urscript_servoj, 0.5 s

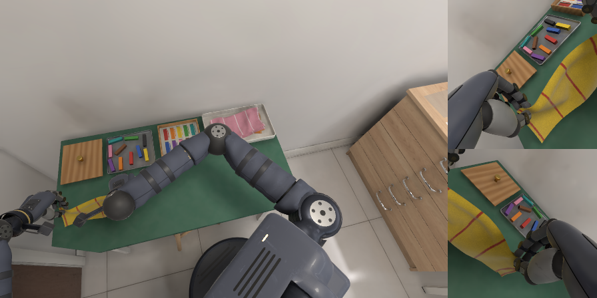R joints 92 -2 -89 88 -124 100 -79, 521 107 151, 0 0 -100, 97 -24 0, 0, tips 17 44 122, 21 58 125, 4 57 124, -12 54 121, -28 55 109. L joints 78 56 -69 85 92 -65 -16, 615 285 151, 0 0 -100, -74 67 0, 4, tips 16 -42 122, 21 -56 125, 4 -65 124, -13 -57 122, -28 -60 109. Torso joints 588. Base. Camera 146 45 924, 33 -34 -88, -68 -73 3
servoj([1.6043, -0.0393, -1.5526, 1.5385, -2.1688, 1.7371, -1.3766]) # right
rq_move(255) # right
set_thumb([0.017, 0.044, 0.122]) # right
set_index([0.021, 0.058, 0.125]) # right
set_middle([0.004, 0.057, 0.124]) # right
set_ring([-0.012, 0.054, 0.121]) # right
set_little([-0.028, 0.055, 0.109]) # right
servoj([1.3610, 0.9779, -1.2046, 1.4844, 1.6122, -1.1297, -0.2866]) # left
rq_move(245) # left
set_thumb([0.016, -0.042, 0.122]) # left
set_index([0.021, -0.056, 0.125]) # left
set_middle([0.004, -0.065, 0.124]) # left
set_ring([-0.013, -0.057, 0.122]) # left
set_little([-0.028, -0.060, 0.109]) # left
set_torso([0.588])
set_base([0.000, 0.000, 0.0000])

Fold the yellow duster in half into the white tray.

servoj([1.6287, -0.0394, -1.5673, 1.5370, -2.1419, 1.7238, -1.3697]) # right
set_thumb([0.016, 0.051, 0.119]) # right
set_index([0.021, 0.053, 0.123]) # right
set_middle([0.004, 0.055, 0.123]) # right
servoj([1.3675, 0.9746, -1.2026, 1.4821, 1.6129, -1.1373, -0.2842]) # left
rq_move(255) # left
set_thumb([0.016, -0.049, 0.119]) # left
set_index([0.020, -0.050, 0.123]) # left
set_ring([-0.013, -0.058, 0.122]) # left
set_base([0.000, 0.000, 0.0002])
